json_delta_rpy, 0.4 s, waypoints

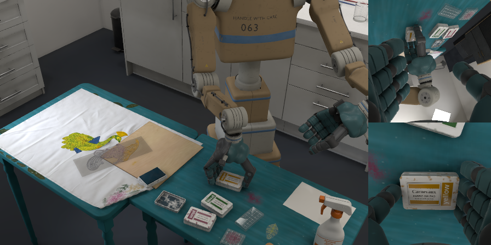R 572 -217 31, 5 -1 -100, -56 -83 -2, 93, tips 0 -61 180, 43 58 183, 14 58 183, -14 58 183, -43 58 183. L 663 39 242, -4 -77 -64, 91 -30 30, 76, tips 0 53 180, 43 -49 183, 14 -49 183, -14 -49 183, -43 -49 183. Camera 1686 -539 1147, -79 11 -60, 14 99 -1

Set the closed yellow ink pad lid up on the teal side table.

{"right": {"position": {"x": -0.3, "y": 0.2, "z": -1.1}, "grip": 0.71, "thumb": {"thumb_x": 0.0, "thumb_y": -10.0, "thumb_z": 0.0}, "index": {"index_x": 0.0, "index_y": 7.9, "index_z": 0.0}, "middle": {"middle_x": 0.0, "middle_y": 7.6, "middle_z": 0.0}, "ring": {"ring_x": 0.0, "ring_y": 9.9, "ring_z": 0.0}, "little": {"little_x": 0.0, "little_y": 7.9, "little_z": 0.0}}, "left": {"position": {"x": 0.1, "y": 0.0, "z": -0.1}, "thumb": {"thumb_x": 0.0, "thumb_y": 0.2, "thumb_z": 0.0}, "index": {"index_x": 0.0, "index_y": -0.1, "index_z": 0.0}, "middle": {"middle_x": 0.0, "middle_y": -0.7, "middle_z": 0.0}, "ring": {"ring_x": 0.0, "ring_y": -0.1, "ring_z": 0.0}, "little": {"little_x": 0.0, "little_y": -0.1, "little_z": 0.0}}}
